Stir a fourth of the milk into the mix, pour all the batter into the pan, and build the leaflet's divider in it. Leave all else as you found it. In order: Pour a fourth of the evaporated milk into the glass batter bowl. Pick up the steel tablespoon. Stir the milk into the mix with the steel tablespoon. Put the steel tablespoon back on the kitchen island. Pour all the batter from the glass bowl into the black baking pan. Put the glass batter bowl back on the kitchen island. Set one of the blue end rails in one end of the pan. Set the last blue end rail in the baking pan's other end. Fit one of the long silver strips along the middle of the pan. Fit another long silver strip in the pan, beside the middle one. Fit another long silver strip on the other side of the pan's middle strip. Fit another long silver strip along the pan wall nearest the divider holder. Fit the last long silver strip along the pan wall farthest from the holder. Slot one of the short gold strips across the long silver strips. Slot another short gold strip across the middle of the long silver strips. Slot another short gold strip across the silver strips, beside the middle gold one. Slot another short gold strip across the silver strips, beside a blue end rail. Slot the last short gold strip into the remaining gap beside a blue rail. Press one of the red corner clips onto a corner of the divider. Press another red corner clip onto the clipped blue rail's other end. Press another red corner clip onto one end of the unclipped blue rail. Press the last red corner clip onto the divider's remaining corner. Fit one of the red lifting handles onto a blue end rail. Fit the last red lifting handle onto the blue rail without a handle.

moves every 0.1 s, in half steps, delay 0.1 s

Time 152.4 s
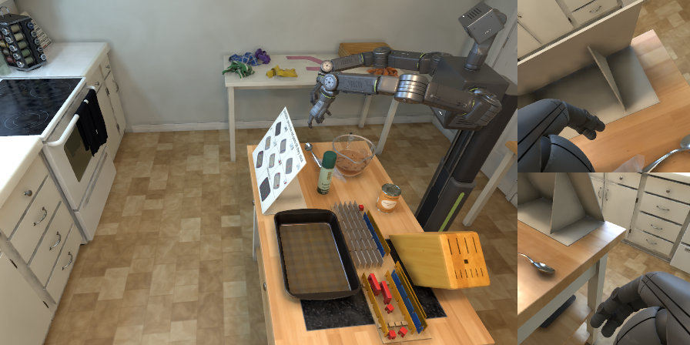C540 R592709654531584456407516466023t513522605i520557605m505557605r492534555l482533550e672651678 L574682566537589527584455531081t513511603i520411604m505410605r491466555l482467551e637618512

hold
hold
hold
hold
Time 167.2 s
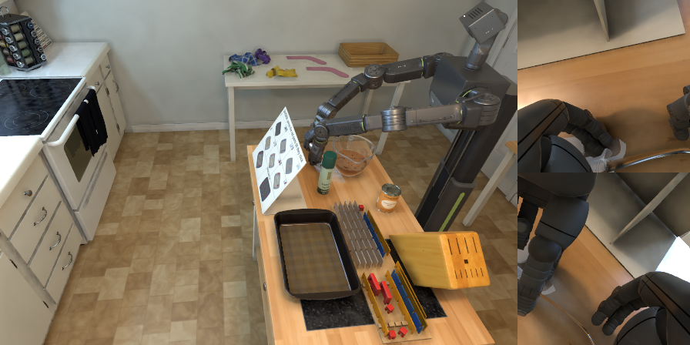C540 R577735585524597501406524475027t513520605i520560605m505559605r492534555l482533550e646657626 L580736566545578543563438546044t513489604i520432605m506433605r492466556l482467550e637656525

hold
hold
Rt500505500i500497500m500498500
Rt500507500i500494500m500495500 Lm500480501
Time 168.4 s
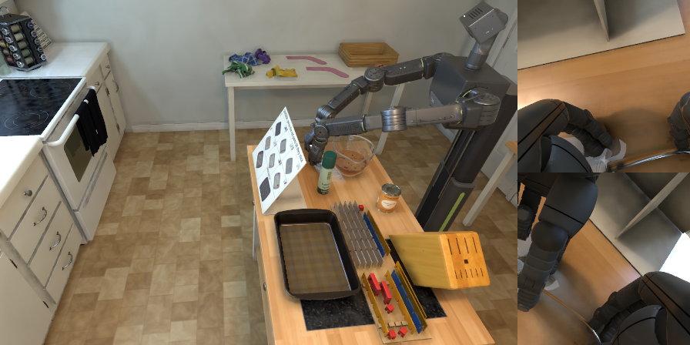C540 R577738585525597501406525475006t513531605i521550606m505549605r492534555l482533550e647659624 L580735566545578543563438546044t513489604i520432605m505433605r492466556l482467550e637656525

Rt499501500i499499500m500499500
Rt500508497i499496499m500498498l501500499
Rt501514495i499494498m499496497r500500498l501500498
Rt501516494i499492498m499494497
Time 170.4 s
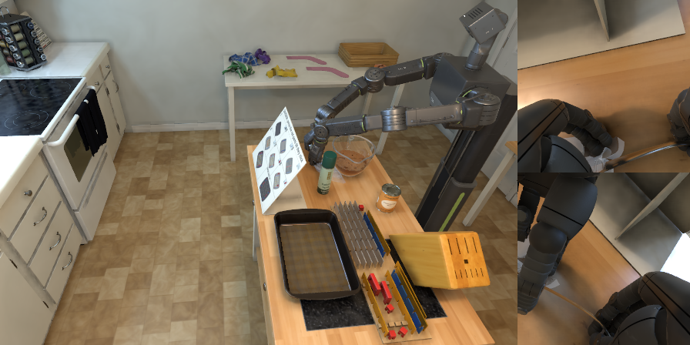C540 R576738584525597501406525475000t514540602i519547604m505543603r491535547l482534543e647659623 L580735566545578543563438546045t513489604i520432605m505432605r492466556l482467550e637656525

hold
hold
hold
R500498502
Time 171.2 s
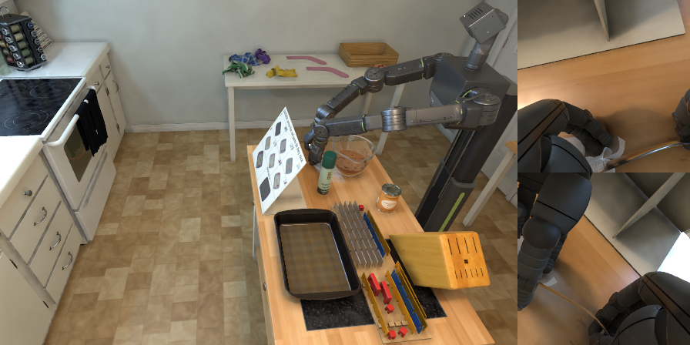C540 R576738586525597501406525475000t514540602i519547604m505543603r492536547l482535543e647659624 L580735566545578543563437546045t513489604i520432605m505432605r492466556l482467550e637656525

R492496540
R492496540e500496512 Li500501501m500479501
R492496540
R490496543500500502500 Lm499479501
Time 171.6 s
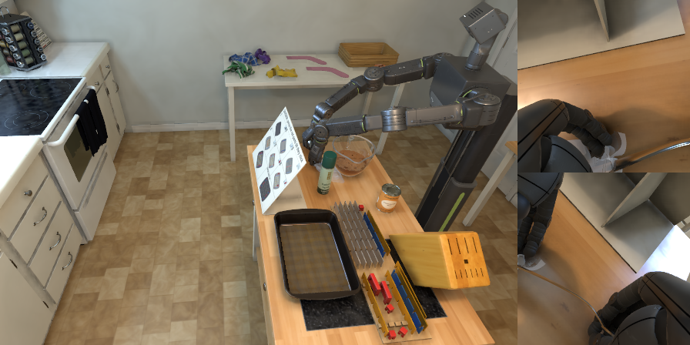C540 R575738592525597501406525475000t515539602i519547604m505544604r492537547l482535543e647659627 L580735566545578544563437546045t513489604i520432605m506432605r492466556l482467550e637656525

R490496545 Li499501500
R490494545
R492494534498502500500m500497499
Rm500498500 Lm498478501
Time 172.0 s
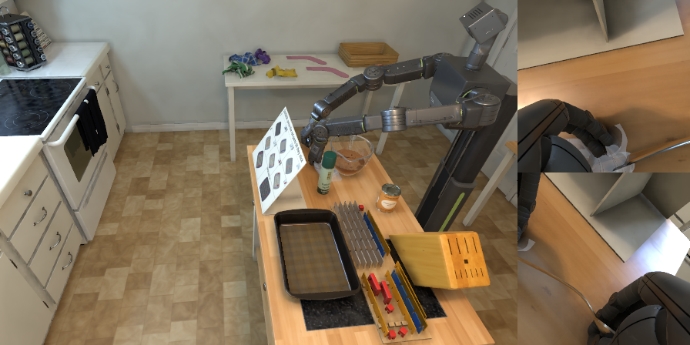C540 R573738598525597502407524474000t515538602i519547604m505543603r492537547l482535543e647659630 L579735566545578544563437545044t513489604i520432606m506433606r492466556l482467550e637656525

Rt498510496m500499500
Lm497478500
hold
Lm496478500
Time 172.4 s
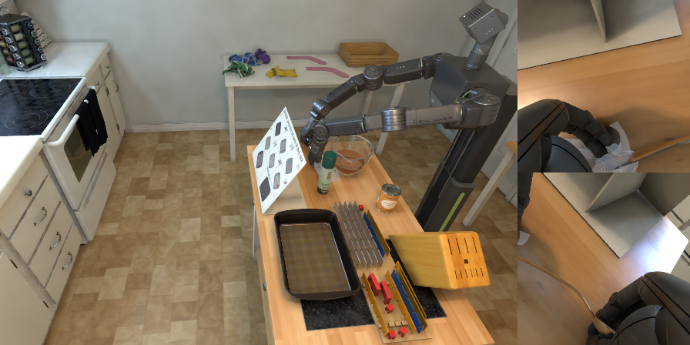C540 R573738599525597502407524474000t515537603i519547604m505543604r492537547l482535543e647659630 L579735567545577544564437545044t513489604i520432605m506433606r492466556l482467550e637656525

hold
Lm496477500
Li499502500
Lm496477499
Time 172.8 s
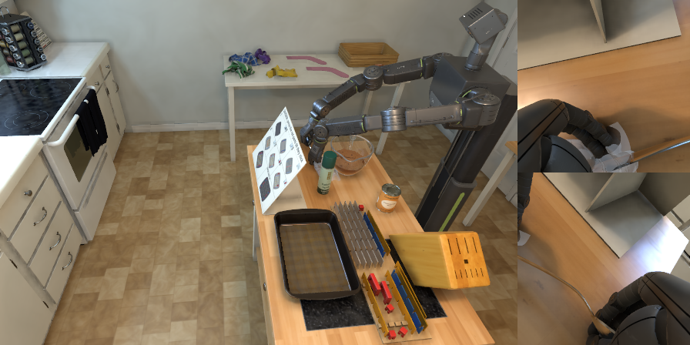C540 R573738599525597502407525474000t515537603i519547604m505543604r492537547l482535543e647659630 L579735567545577544564437545044t513489604i520432605m506433606r492466556l482467550e637656525

Rt497510496i500496499
Lm495477499
hold
Rm501500500 Li499502499
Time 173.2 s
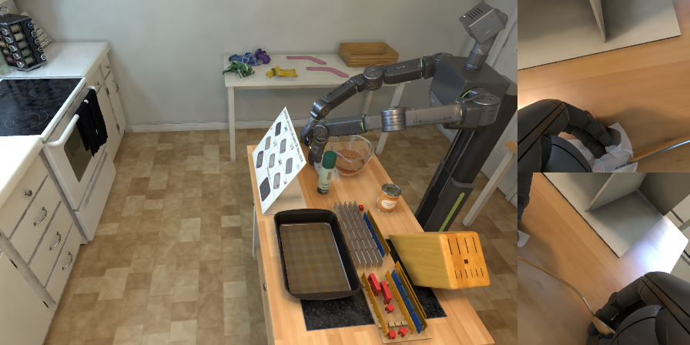C540 R573738599525597502407524474000t515537603i520547604m505543604r492537547l482535543e647659630 L579735567545577544564437545044t513489604i520432605m505433605r492466556l482467550e637656525

Lm496477500
Rt496511496
Lm496476500
hold
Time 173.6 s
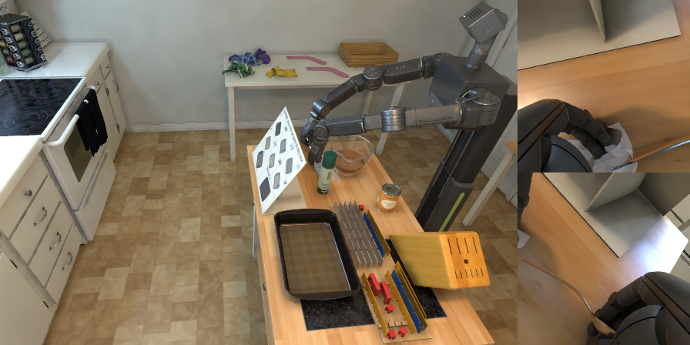C540 R573738599525597502407524474000t515536603i520547604m506543604r492537547l482535543e647659630 L579735567545577544564437545044t513489604i520432605m505433605r492466556l482467550e637656525

Li499503500
hold
Rm499500500 Li500503501
Rt497512495
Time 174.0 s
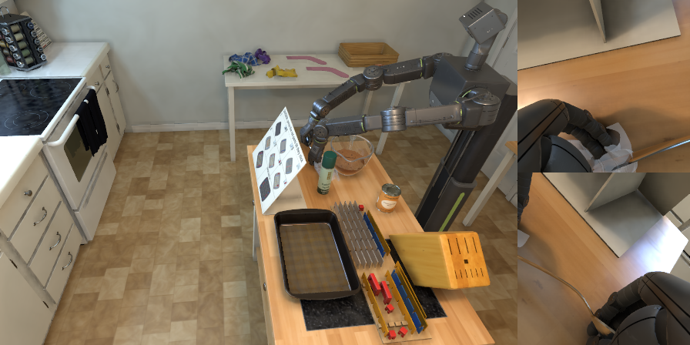C540 R573738599525597502407524474000t515536603i520547604m506543604r492537547l482535543e647659630 L579735567545577544564437545044t513489604i519432605m505433605r492466556l482467550e637656525

hold
Lm497475500
Rm500497498
hold
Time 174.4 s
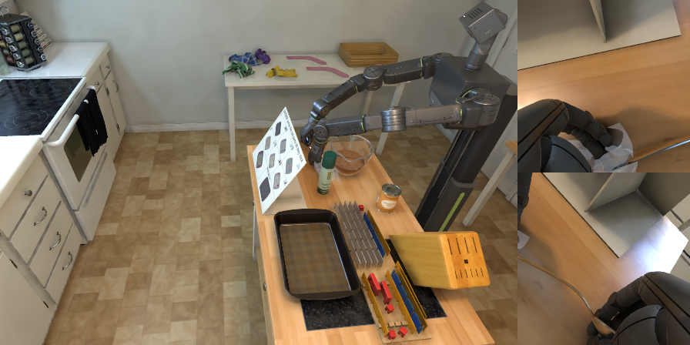C540 R573738599525597502407524474000t515536603i520547604m505543604r492537547l482535543e647659630 L579735567545577544564437545044t513489604i520432606m505433605r492466556l482467550e637656524

hold
Rm500499499
hold
Rm500499500 Li499503499
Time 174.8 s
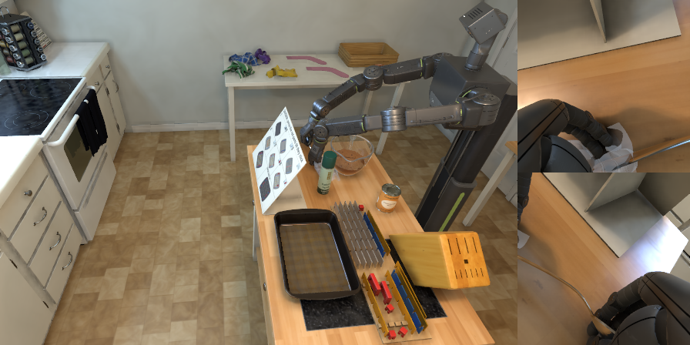C540 R573738599525597502407524474000t515536603i520547604m505542603r492537547l482535543e647659630 L579735567545577544564437545044t513489604i520432606m505433605r492466556l482467550e637656524

hold
hold
Lm497475500
hold
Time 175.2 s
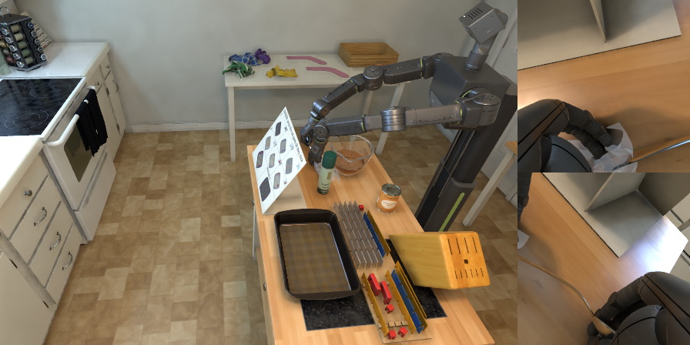C540 R573738599525597502407524474000t514536603i520547604m505543604r492537547l482535543e647659630 L579735567545577544564437545044t513489604i520432605m505433605r492466556l482467550e637656525

hold
hold
Rt498512495
hold
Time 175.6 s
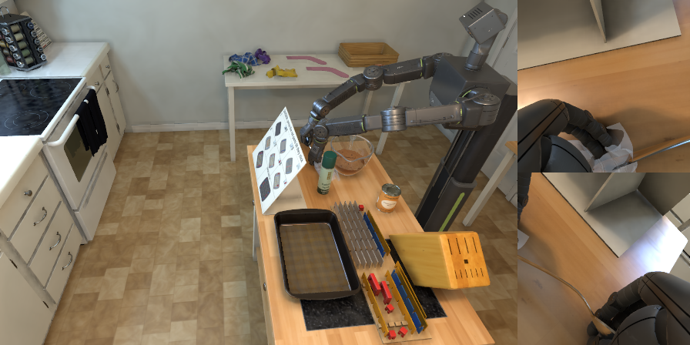C540 R573738600525597502406524474000t514536603i520547604m505543604r492537547l482535543e647659630 L579735567545578544564437545044t513489604i520432605m505433605r492466556l482467550e637656525

hold
Rm500499500 Lm497474499
Li500503500
Lm497474500
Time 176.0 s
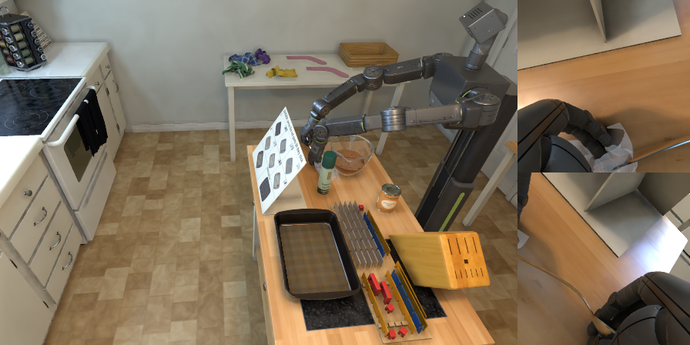C540 R573738600525597502406524474000t514536603i520547604m505543604r492537547l482535543e647659630 L579735567545578544564437545044t513489604i520432605m505433605r492466556l482467550e637656525

hold
hold
hold
Rt498513494
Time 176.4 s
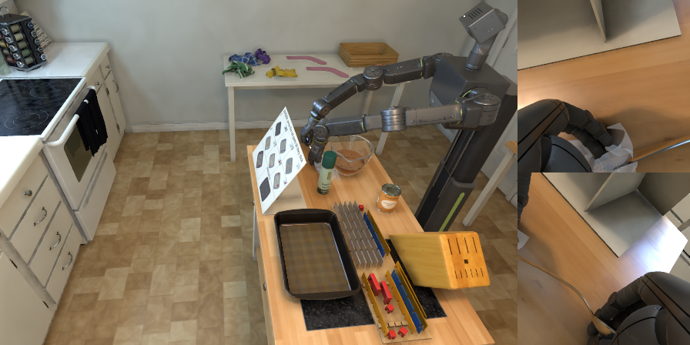C540 R573738600525597502406524474000t514536603i520547604m505543604r492537547l482535543e647659630 L579735567545578544564437545044t513489604i520433605m505432605r492466556l482467550e637656525

Li499503500
hold
hold
Rt499516492i498494497m500497498r500499500 Lm497475499
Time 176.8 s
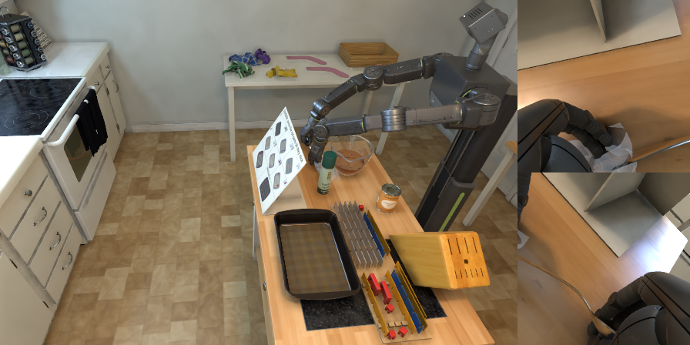C540 R573738600525597502406524474000t514537602i520547604m505543604r492537547l482535543e647659630 L579735567545578544564437545044t513489604i520433605m505432605r492466556l482467550e637656525

Rt501527484i497487495m499491495 L505510493i499502500
Rt504534475i496483491m499487491 L505512493
hold
Rt504532477i497483491m501491495 L507512495i499502501
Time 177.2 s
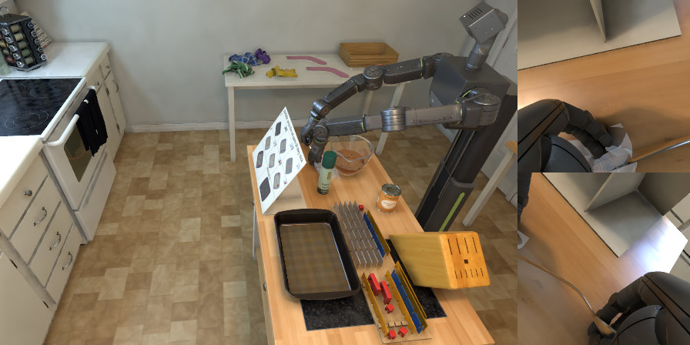C540 R573737600525597502407524474000t514539601i520546604m503539602r492537547l482535543e647659630 L579736567545578544564437545044t513489604i520433605m505433605r492466556l482467550e637657525

Rm500493497
Rm500494497
Li499501500m497473500
Ri498482491
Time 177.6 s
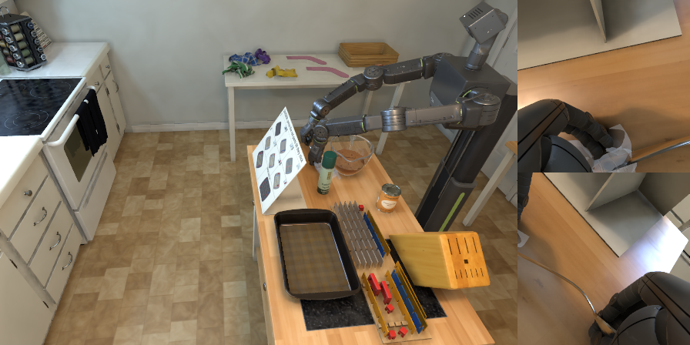C540 R573738600525597502407524474000t514541600i518546604m504539602r492537547l482536543e647660630 L579736567545578544564438545043t513489604i520434606m505433605r492466556l482467550e637657525

hold
Li499500500
R497496507 Li499500499
R498496511t504530478
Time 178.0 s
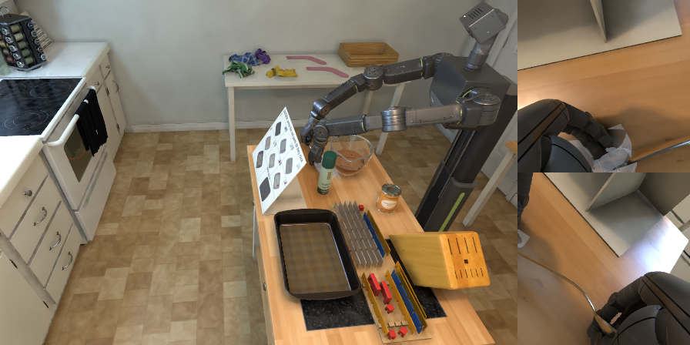C540 R573738600525597502407525474000t514541600i520545604m504538601r492537547l482536543e647660630 L579736567545578544564438545043t513489604i520433606m505433605r492466556l482467550e637657525

R496496513 Li500500499
R495496515
R495494515m500495497
Rt504529479
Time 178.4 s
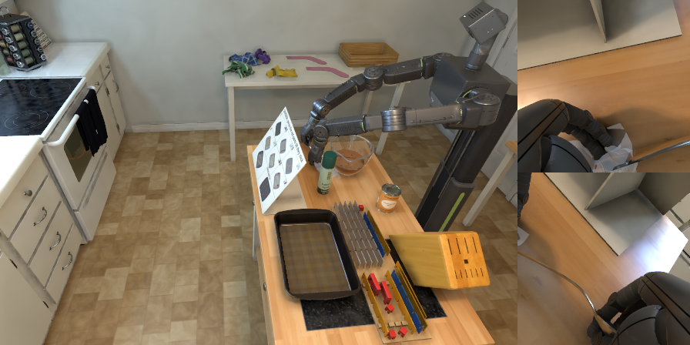C540 R573738600525597503407525474000t514542600i520545604m504538601r492537547l482536543e648660630 L579736567545578544564438545044t513489604i520433605m505433605r492466556l482467550e637657525

R496494513i496482490m500495498
Rm499496498
Lm497472500
Li499501501
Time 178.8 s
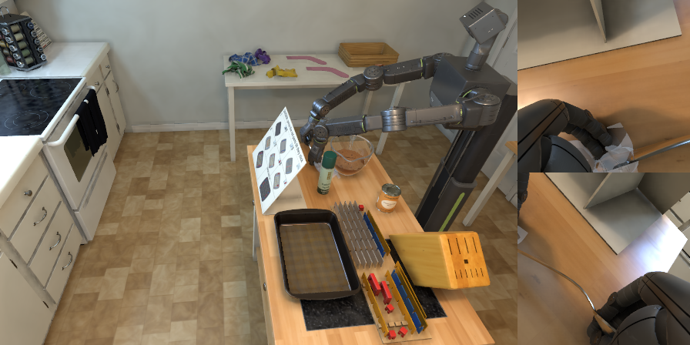C540 R573738601525597503407525474000t515541600i520545604m506539602r492537547l482536543e648660630 L579736567545578544564437545044t513489604i520432605m505433605r492466556l482467550e637657525

hold
hold
hold
R496494513
